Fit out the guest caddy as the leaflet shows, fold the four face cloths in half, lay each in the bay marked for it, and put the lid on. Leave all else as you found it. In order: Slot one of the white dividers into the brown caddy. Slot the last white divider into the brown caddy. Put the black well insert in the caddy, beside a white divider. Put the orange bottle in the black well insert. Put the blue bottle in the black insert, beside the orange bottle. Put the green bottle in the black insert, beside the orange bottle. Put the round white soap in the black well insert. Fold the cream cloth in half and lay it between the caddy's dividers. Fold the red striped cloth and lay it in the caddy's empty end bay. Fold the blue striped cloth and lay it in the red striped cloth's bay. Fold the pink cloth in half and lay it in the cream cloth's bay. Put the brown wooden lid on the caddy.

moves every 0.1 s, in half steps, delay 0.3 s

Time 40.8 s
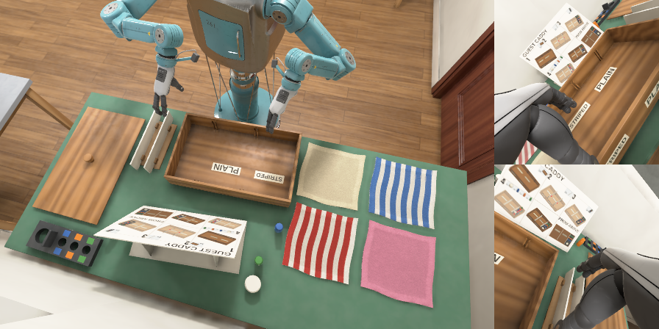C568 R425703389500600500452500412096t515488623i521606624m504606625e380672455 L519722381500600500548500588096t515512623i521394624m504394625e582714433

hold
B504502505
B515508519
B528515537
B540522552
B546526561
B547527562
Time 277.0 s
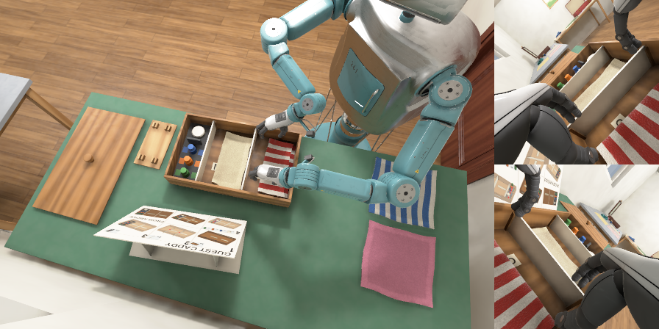C568 R514735370489599500401489497054t515513625i521581626m504582626e516680438 L508735325489599504594511469052t515487624i521420626m504419625e605702303

R504490519500474496500t500506499i500495499m500496499 L546490520500474496500t500493499i500505499m500503499
R505494516501472497500t499497500i500501500m500499500 L547492521501472497500t500499500i500501500m500501500
R505494516502472499500t500499500i500499500m500498500 L550494522501472497500t500496500i500504500m500502500
R506496515500472500500i500501500 L551496524500472500500t500502501i500500501e522502494
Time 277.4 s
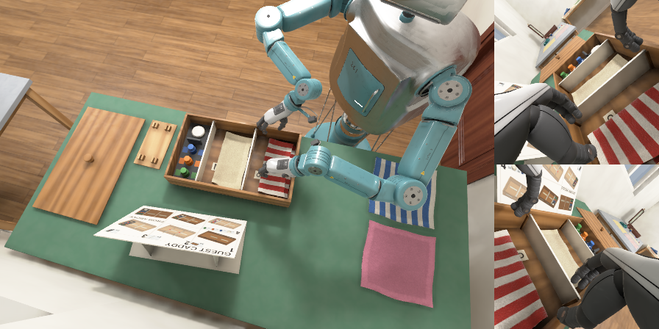C568 R515731374496600499402496479041t516520624i521575625m504578625e512676447 L517731329496600500599504486047t515483624i521422626m504421625e609701301

R505498513500472500500m500499500 L549498525500472500500t500498500i500502500
R505498513500472500500m500499500 L547498526502472499500t500502500i500499500m500502500
R505498513500474500500m500501500 L545498525501474497500t500501500i500500499
R505496509500478500500t500504500i500498500m500499500 L541498523499476498500
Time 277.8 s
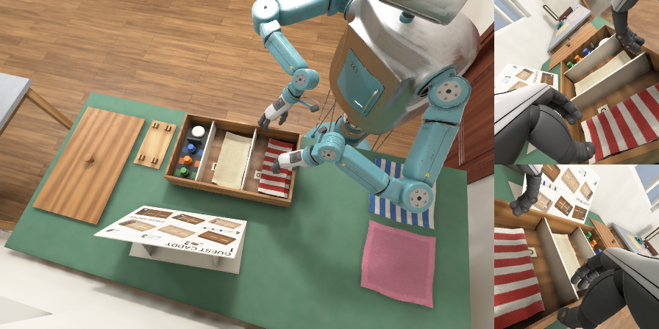C568 R517729378497600499408497460042t515519624i521575625m504576625e509674454 L527729333497600499600503506040t515480624i521426626m504423625e614703299

R504496507500480500500t500501500i500499500 L535498521500480500500
R503498505499484498500t500503500i500498500 L528498516500484500500
R503498505499488498500t500499500i500500501 L520500511499488498500
L511500507
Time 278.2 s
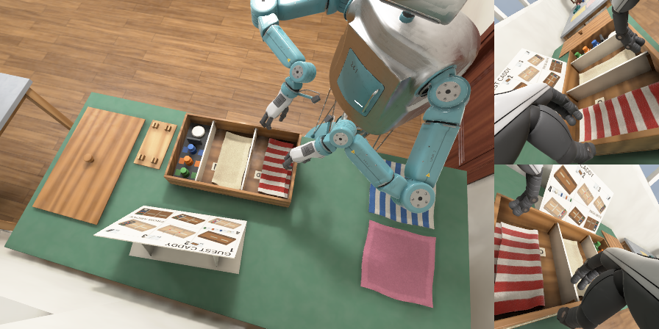C568 R518729380497600499417497444042t515519624i521575625m504576625e508673461 L537729338497600499597503525041t515481624i521425625m504425625e615705300

hold
Rt500499500
Ri500500499
hold
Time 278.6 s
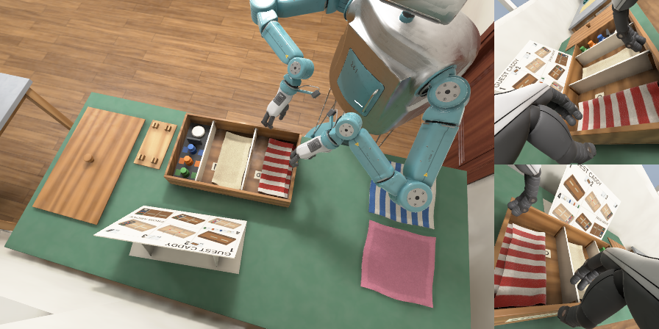C568 R518728381498600498423497436039t515520624i521574626m504575625e508673465 L541728341497600499594503534041t515481624i521425625m504425625e615706301

B499501503
B497502510
B493505521
R502500499 B489508533
B486510544
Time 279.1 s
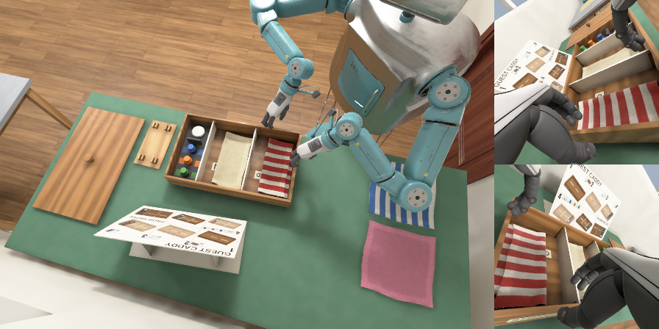C568 R519728380498600498423497436040t515519624i521574625m504575625e508673464 L542728340498600499594503534041t515481624i521425625m504425625e615706301

B483512554
B481513562
B478515568
B476516572
